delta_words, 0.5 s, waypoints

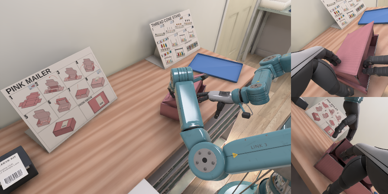R 268 616 626, -32 93 17, -83 -37 43, 96, tips 15 -12 123, 21 105 124, 4 105 126. L 155 569 638, 32 95 1, 40 -13 -91, 75, tips 15 -2 124, 21 -91 126, 3 -94 125. Base. Camera 698, 0 65 76, 100 0 0

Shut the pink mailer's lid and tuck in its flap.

R right 4 down 10 near 2 tipaway 0t500500500i500500501m499505498 L right 18 down 4 near 8 tipnear 5 cw 1 tipleft 2 close 5t500500500i500503500m501508500 B500500500
